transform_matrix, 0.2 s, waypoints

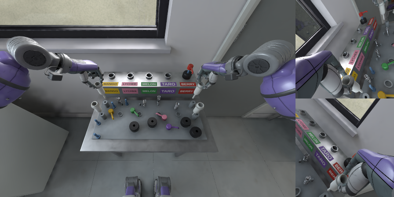R 485 -248 196, 2 1 -100, 94 35 2, 12, tips 15 27 124, 15 65 125, 7 44 66, -10 41 58. L 486 233 197, 2 -1 -100, -77 63 -2, 12, tips 16 -27 124, 15 -65 125, 6 -44 66, -10 -41 57. Base. Head 0 55. Camera 156 0 546, 57 0 -82, 0 -100 0
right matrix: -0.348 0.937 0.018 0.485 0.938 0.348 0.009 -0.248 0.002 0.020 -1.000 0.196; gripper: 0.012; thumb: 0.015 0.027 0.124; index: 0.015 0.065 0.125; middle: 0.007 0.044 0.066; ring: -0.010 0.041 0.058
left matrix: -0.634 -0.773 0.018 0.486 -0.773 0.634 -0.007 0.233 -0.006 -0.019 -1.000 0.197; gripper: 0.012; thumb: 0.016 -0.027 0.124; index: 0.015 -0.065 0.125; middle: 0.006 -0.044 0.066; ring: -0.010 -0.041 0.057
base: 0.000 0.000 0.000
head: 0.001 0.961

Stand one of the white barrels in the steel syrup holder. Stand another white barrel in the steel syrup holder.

right matrix: -0.433 0.901 0.014 0.555 0.901 0.433 0.011 -0.188 0.004 0.017 -1.000 0.241; gripper: 0.000; thumb: 0.016 0.041 0.121; index: 0.017 0.052 0.122; middle: 0.007 0.044 0.064; ring: -0.010 0.042 0.057
left matrix: -0.567 -0.824 0.016 0.547 -0.824 0.567 -0.007 0.171 -0.003 -0.017 -1.000 0.241; gripper: 0.000; thumb: 0.017 -0.040 0.121; index: 0.017 -0.052 0.122; middle: 0.006 -0.044 0.063; ring: -0.010 -0.043 0.056
base: 0.000 0.000 -0.001
head: -0.017 0.955
